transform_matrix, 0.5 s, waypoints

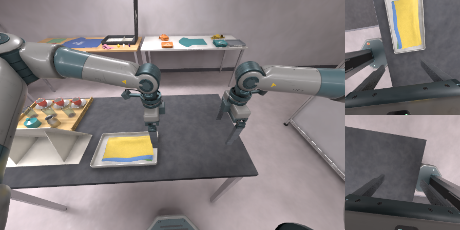R 479 -252 232, 1 1 -100, -100 0 -1, 128. L 479 49 232, 0 0 -100, 100 0 0, 128. Base. Camera 137 -6 683, 70 -3 -71, -5 -100 0
right matrix: 0.000 -1.000 0.006 0.479 -1.000 0.000 0.005 -0.252 -0.005 -0.006 -1.000 0.232; gripper: 0.128
left matrix: 0.002 1.000 0.003 0.479 1.000 -0.002 0.003 0.049 0.003 0.003 -1.000 0.232; gripper: 0.128
base: 0.000 0.000 0.000

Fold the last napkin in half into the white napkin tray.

right matrix: 0.000 -1.000 0.001 0.462 -1.000 0.000 -0.001 -0.289 0.001 -0.001 -1.000 0.238
left matrix: 0.003 1.000 0.000 0.462 1.000 -0.003 -0.004 0.020 -0.004 0.000 -1.000 0.238
